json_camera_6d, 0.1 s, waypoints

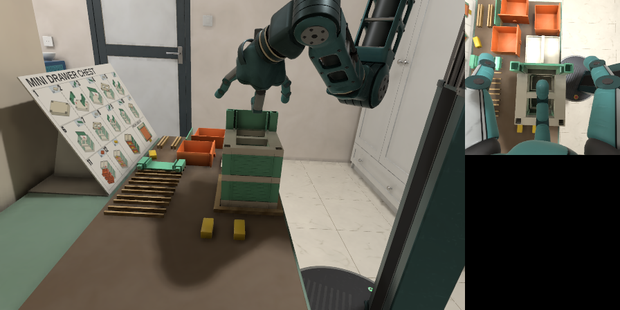R 48 -99 600, -4 57 82, 86 44 -26, 108, tips 0 -92 150, 71 41 153, 11 -7 130. Base. Camera 345, 5 -93 -38
{"arm": {"position": [0.048, -0.099, 0.600], "rotation": [0.511, -0.694, 0.507, 0.858, 0.442, -0.260], "gripper": 0.108, "thumb": [0.000, -0.092, 0.150], "index": [0.071, 0.041, 0.153], "middle": [0.011, -0.007, 0.130]}, "base": [0.000, 0.000, 0.000]}

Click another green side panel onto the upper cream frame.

{"arm": {"position": [0.048, -0.099, 0.600], "rotation": [0.510, -0.693, 0.510, 0.859, 0.439, -0.262], "gripper": 0.109, "thumb": [0.000, -0.092, 0.150], "index": [0.072, 0.041, 0.153], "middle": [0.011, -0.006, 0.130]}, "base": [0.000, 0.000, 0.000]}
